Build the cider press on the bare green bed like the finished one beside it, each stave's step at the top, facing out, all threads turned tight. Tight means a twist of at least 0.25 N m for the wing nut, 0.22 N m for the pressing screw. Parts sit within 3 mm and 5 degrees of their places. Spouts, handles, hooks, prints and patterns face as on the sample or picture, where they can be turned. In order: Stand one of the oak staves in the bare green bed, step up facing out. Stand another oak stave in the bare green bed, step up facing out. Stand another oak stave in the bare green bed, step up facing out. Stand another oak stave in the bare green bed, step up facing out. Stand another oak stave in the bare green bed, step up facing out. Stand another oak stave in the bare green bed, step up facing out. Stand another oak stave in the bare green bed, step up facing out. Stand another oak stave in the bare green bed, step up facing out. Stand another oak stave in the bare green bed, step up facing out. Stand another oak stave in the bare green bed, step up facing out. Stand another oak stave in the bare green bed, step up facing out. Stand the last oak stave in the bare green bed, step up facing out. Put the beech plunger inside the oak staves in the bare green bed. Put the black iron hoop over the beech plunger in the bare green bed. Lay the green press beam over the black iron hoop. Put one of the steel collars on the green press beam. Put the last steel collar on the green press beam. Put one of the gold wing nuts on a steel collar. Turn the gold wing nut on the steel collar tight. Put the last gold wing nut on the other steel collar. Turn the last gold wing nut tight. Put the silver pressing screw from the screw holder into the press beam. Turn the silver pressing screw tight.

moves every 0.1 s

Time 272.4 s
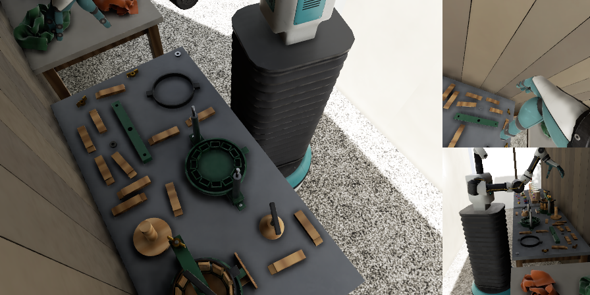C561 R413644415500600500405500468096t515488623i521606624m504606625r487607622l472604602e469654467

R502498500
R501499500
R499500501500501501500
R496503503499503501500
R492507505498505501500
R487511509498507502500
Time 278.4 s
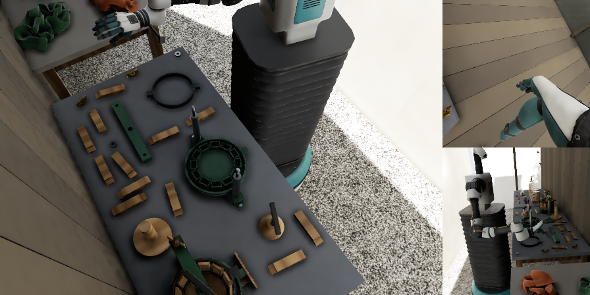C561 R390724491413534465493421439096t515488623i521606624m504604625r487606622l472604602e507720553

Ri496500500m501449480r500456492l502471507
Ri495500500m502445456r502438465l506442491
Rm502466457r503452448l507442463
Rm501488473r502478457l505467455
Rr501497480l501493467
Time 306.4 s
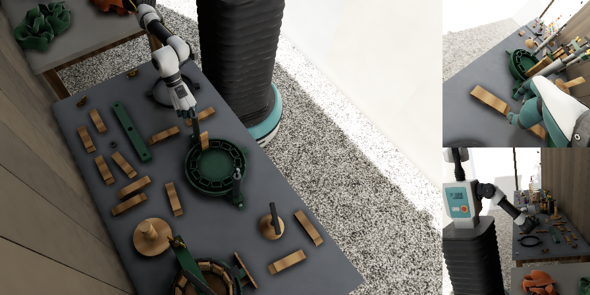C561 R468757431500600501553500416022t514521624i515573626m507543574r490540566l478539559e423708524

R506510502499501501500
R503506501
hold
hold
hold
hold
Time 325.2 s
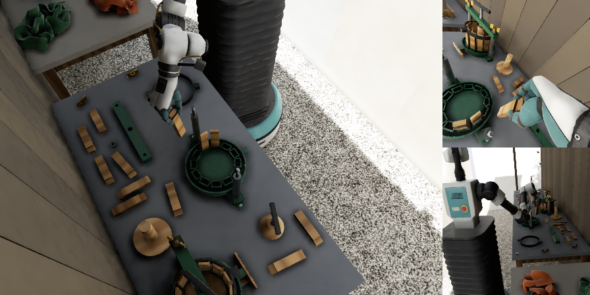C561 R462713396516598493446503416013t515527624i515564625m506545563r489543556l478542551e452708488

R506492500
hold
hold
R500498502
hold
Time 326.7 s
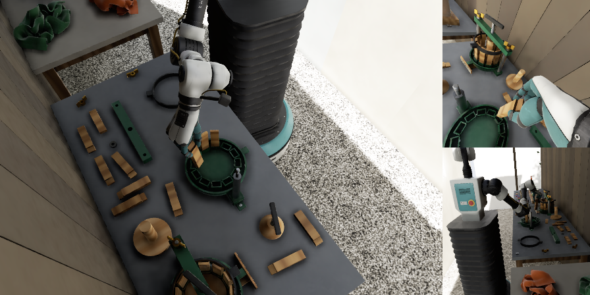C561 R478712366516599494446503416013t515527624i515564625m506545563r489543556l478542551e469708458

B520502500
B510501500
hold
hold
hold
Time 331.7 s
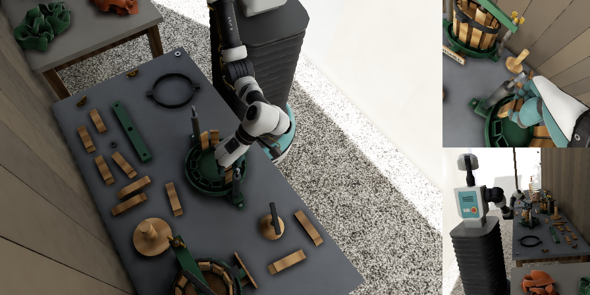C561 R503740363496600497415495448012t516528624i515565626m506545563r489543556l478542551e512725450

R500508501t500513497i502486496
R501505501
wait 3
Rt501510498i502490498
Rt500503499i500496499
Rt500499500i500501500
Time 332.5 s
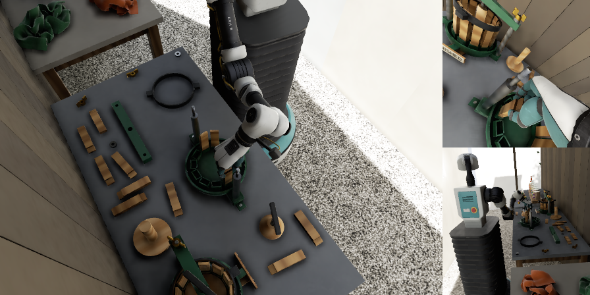C561 R503742363496600496415495448013t515527624i515566626m506545563r489543556l478542551e512726450

Rt500497500i500503500
Rt500496500i500504500
hold
Rt500499500i500503500m500499503r500499502l500499501
Ri500501500m500499506r500499504l501497503
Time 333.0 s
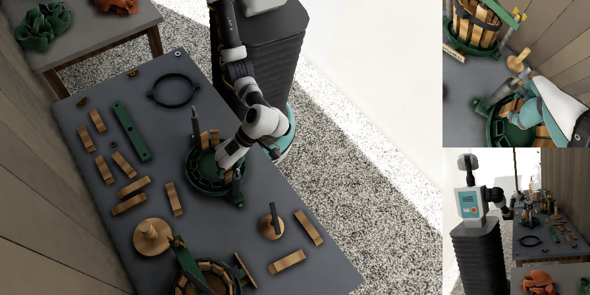C561 R503742363496600497415495448019t515523624i515570626m506544563r490542556l478542551e512726451

R500496501l500499503
R501489501m500500506r500499506l501499505
R501481500t500499500m500500503l501499504
R499472501499499500500m500500502r500499505l501499504
R492469503499497500500t500497500i500502499m500500502r500500502
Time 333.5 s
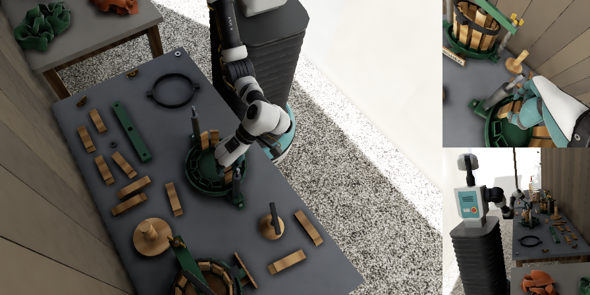C561 R503736363496600496415495448019t515523624i515571626m507543571r490540564l479539558e512724449

R477468509499493499500t500498500r500500502l500500502
R461472514499489499500i500501500m500500502
R449480516499487499500m500500502
R443487514499486500500
R442494511500487500500
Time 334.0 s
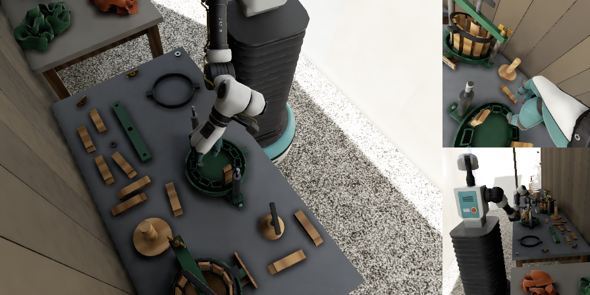C561 R487726367499600494423495436022t515521624i515573626m507543573r490540566l478539560e492727450

R443500508500489501500
R444505505501493501500
R444509503502495501500
R444512501502498501500
R445515500503501502500
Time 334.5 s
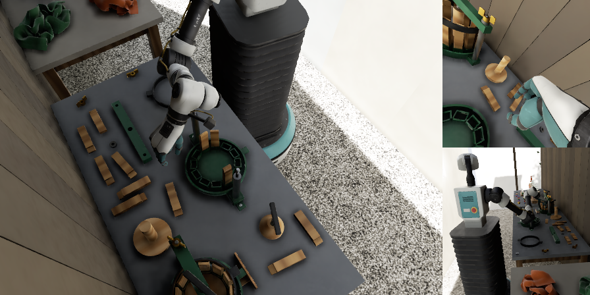C561 R459728369498600496433495426022t515521624i515573626m507543574r490540566l478539560e453720458

R445517500503504503500
R447519500504505503500
R446521500504506503500
R447522500504508503500
R447522500504509503500
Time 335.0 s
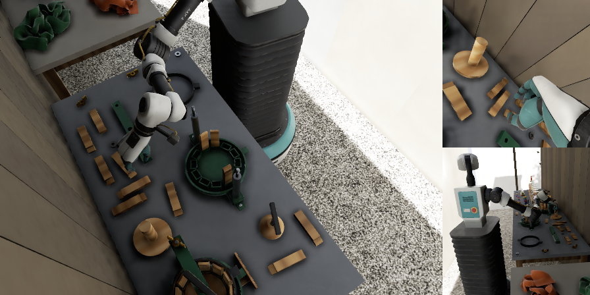C561 R430739369494600503427498431022t515521624i515573626m507543574r490540566l478539560e439710463

R448524501505510503500
R449525503505510503500
R451527504504510503500
R456528505503509503500
R464526505503507502500
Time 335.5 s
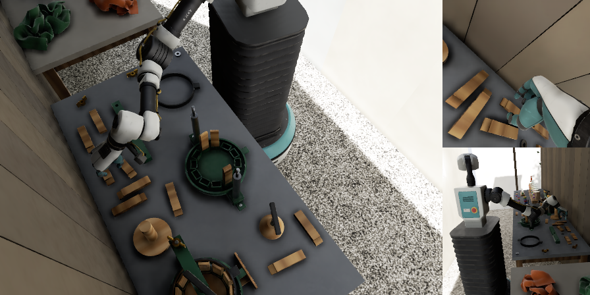C561 R405752370491599512417500444022t515521624i515573626m507543574r490540566l478539560e442710459

R476522505502504501500
R487516504501502501500
R495510503
R498506502500501501500
hold
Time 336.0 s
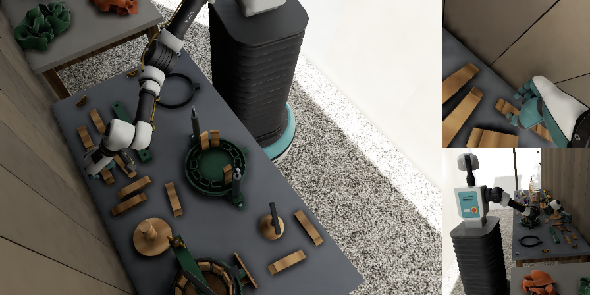C561 R397760371491598515415500447022t515521624i515573626m507543574r490540566l478539560e446711456

hold
hold
hold
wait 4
R501503502
R501508503
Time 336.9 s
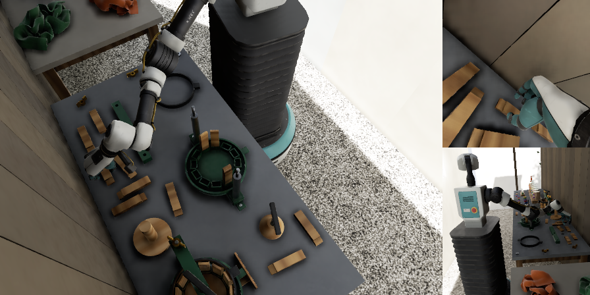C561 R397762371491598515415500448022t515521624i515573626m507543574r490540566l478539560e447711455

R501513503
R501514502
R501513502
R501511502
R500505502
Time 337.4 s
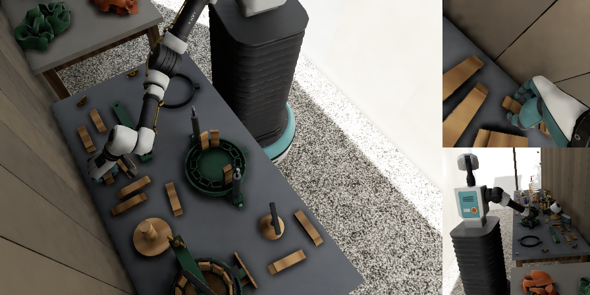C561 R397769372491598515415500448022t515521624i515573626m507543574r490540566l478539560e450713455

hold
hold
Rt500504500i500494500
hold
Rt500504500i500494499
Rt500504500i500494499
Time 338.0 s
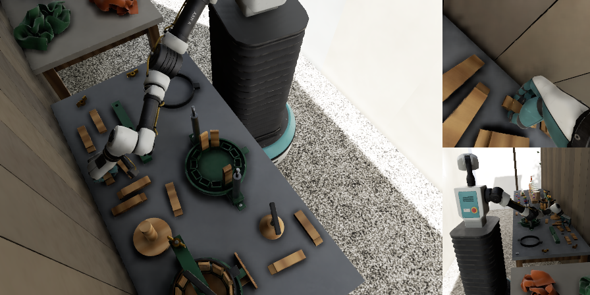C561 R397770372491598515415500448016t515524624i515568626m507543574r490540566l478539560e450714454

Ri500495500
Rt500501500i500499500
R501496502m500500499r500500499l501500499
R500491503r500500498l501500498
R499484505t500503500i500497500m500500498
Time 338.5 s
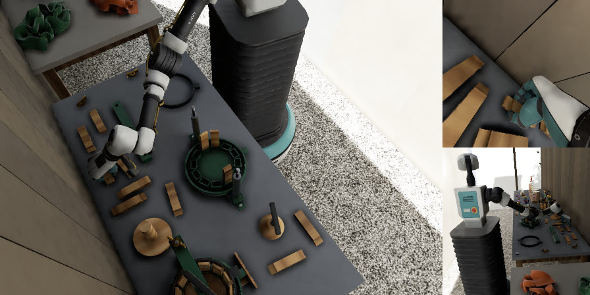C561 R397768372491598515415500448015t515525624i515566625m507543573r490540565l479539558e450713455

R497476508
R495471511
R492470514
R491472516
R492478516
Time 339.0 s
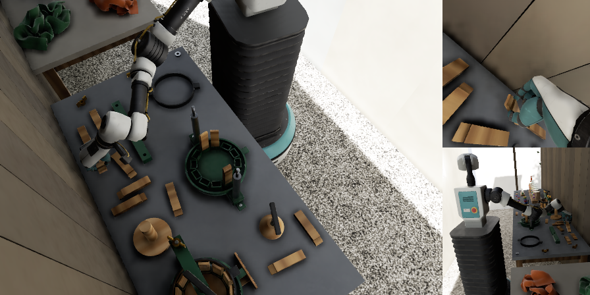C561 R393756377490598515415499448014t515525625i515566626m507543572r490540564l479539558e438708463

R494483513
R497491509
hold
R501498502
hold
hold
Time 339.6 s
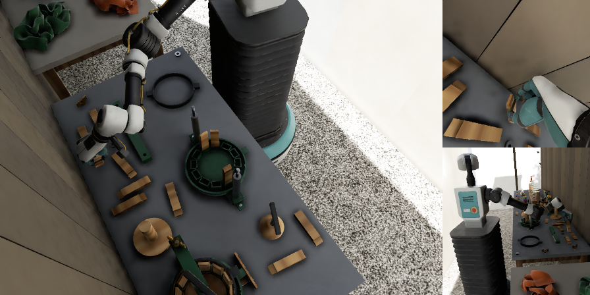C561 R392754380491598515415500448014t515525625i515566626m507543572r490540564l479539558e432703467

Rt501506498i501494498r500500499
R501496501t501511497i502489497m500500497r500500497l500501498
R504490499t501513497i502487496
R507481495t501513497m500500497r500500497l501500498
R515470488499498499500t501514497i502487496m500500497r500500497l501501498
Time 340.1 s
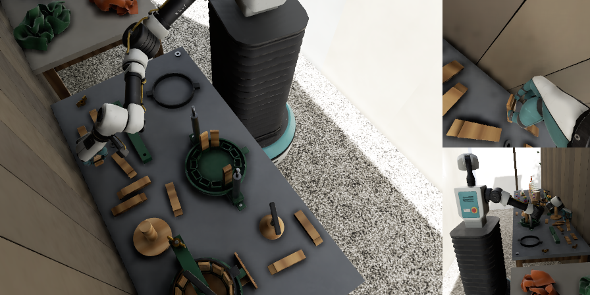C561 R394750378491598515415500448012t515527624i515564625m507544569r490540561l479540555e432702466

R523462481499497499500m500500497l500501498
R530457476499495498500m500500497r500501497l500500498
R533458475498494498500m500500497r500501497l500500498
R535458475498492497500
R536459475497491496500
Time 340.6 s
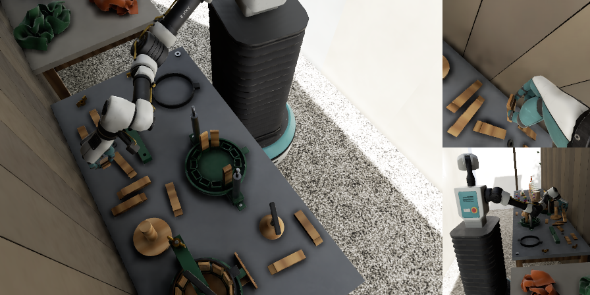C561 R408730366493599511420501440012t515527624i516565625m507544564r490541557l478540552e440703456

R537460476497489496500m500501498r500501499l500501499
R538460478496488496500
R540461480496486495500
R541462482495485494500
R542465485495483493500
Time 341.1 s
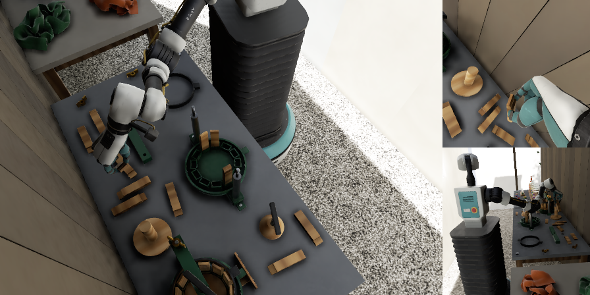C561 R427713355500600504436503423013t515527624i516565625m507545562r490542556l478541552e450701445

R540469489495482492500
R537474493496481492500
R534479497496481492500
R531485500496481491500
R528489503496481490500
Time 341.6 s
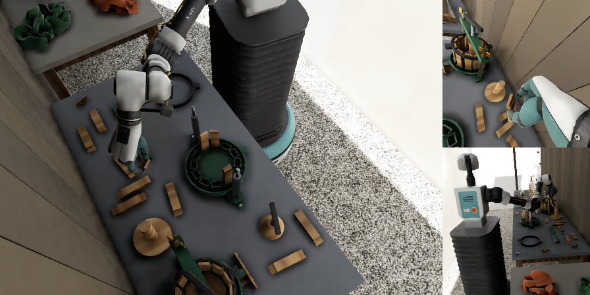C561 R444703352512599499461504408013t515527624i516565625m507545562r490542556l478541552e450698443

R525493505496481490500
R524496506497482491500
R523500508497482491500
R521503509498482490500
R519506510498481489500
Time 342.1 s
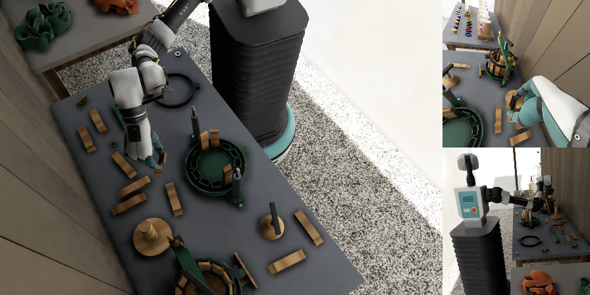C561 R456703355528596501494503400013t515527624i516565625m507545562r490542556l478541552e440695449

R518509511499481489500
R518513512500481490500
R518516513500481490500
R517520513500481490500
R516523514501482490500
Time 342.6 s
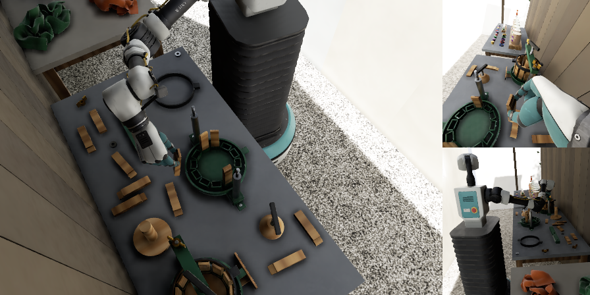C561 R465711360542590512526501404013t515527624i516565625m507545562r490542556l478541552e434692454

R517528515502482490500t502513496i501487496r500501499l500500499
R517533516502482490500
R516536516502484491500
R514535514502487493500
R511528511502492496500
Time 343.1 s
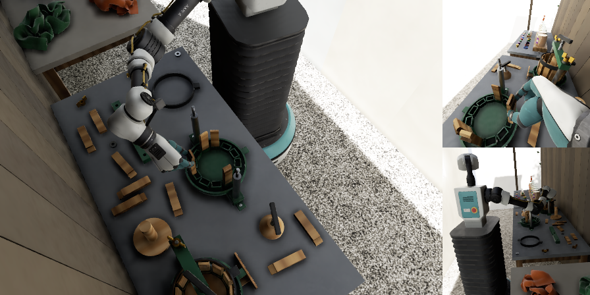C561 R473728367549583527550499414013t515527624i515564625m507545562r490543556l478541551e438698454

R508520508501496498500
R504511505
R502506503
hold
hold
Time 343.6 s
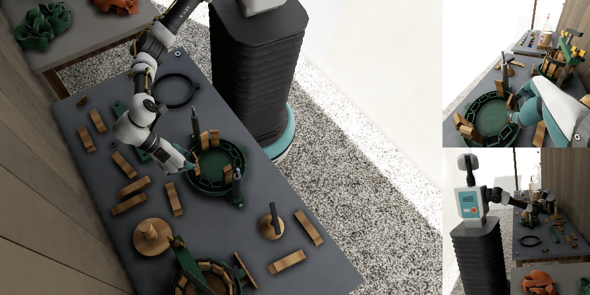C561 R474733369550582529552499415013t515527624i515564625m507545562r490543556l478541551e439701455

hold
R501501502499499500500
R501504502498498500500
R501506502498499500500
R501505502
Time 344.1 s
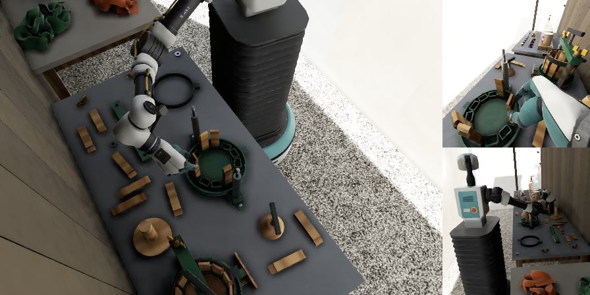C561 R474735369549582528553497415013t515527624i515564625m507545562r490543556l478541551e440702455

R501505502
R501505501
R501506501
R501508501
R500509502
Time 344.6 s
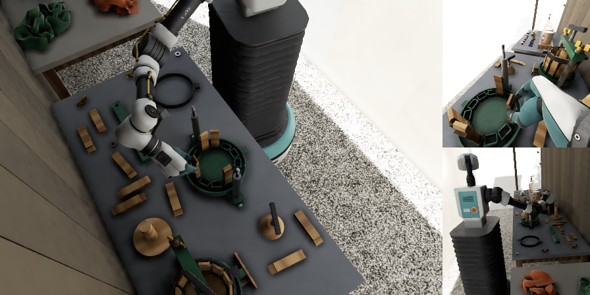C561 R475739369549582528553497415013t515527624i515564625m507545562r490543556l478541551e440704455

R500508502
R500504502
hold
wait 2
Rt500507499i501493499
Rt499500500i500499500
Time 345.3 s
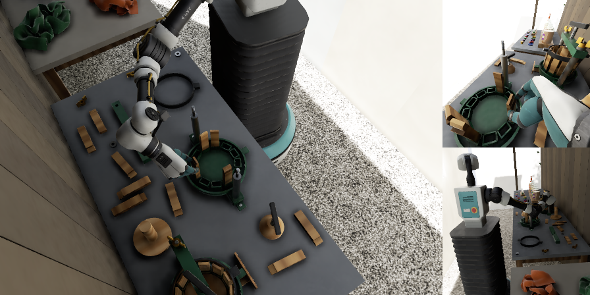C561 R474741369549582528553497415013t515527624i515565625m507545562r490543556l478541551e441705455

R501498501t500498500i500502500
Rt500496500i500504500
hold
Ri500503500m500500501r500500501
Rt500501500i500502500m500499505r500499502l500499501
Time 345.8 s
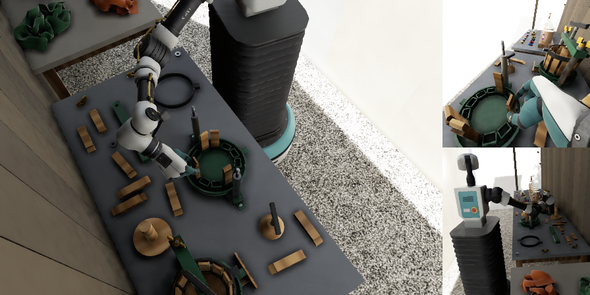C561 R474741369549582528553497415019t515522624i515569626m507545563r490543556l478541551e441705455

Rt500501500m500499506r500498506l501498505
R499494501m500500506r500499504l501499504
R496487499m499500506r500499503l501499506
R490479496499500501500m499500505r500498504
R486474493499500502500m500499503l500499504
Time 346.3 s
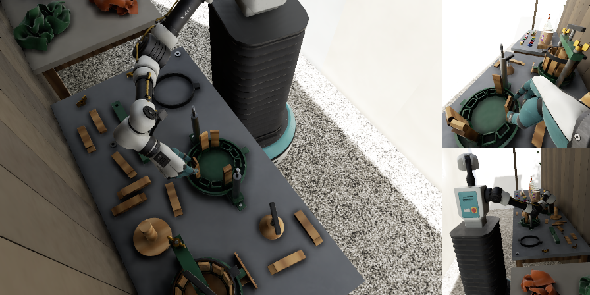C561 R473738368549583528553497415019t515523624i515571626m506543572r490540562l479539557e441703454

R480476492497500505500t500499500m500500502l500500502
R474485491494500511500r500500502
R470495492491500516500
R470501492489501518500r500501501
R472505493489501518500
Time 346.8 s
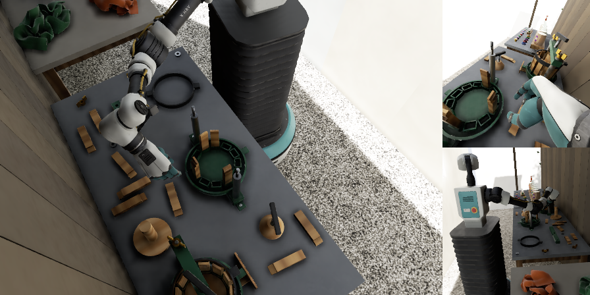C561 R460733363533593518553498415019t515523624i515571626m506543573r490539565l479539559e440699452

R473508493489501518500
R473510494490501518500
R473512494490501518500m500500501
R473515494490500519500
R474518494489500519500
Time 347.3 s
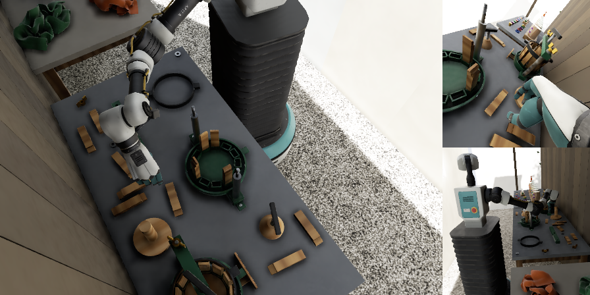C561 R445739358504600501553499415019t515523624i515571626m506543574r490540566l479539559e437700456

R474522494489501519500
R473527494489501518500
R475531494490501517500
R479533494492500514500
R485529496494500510500
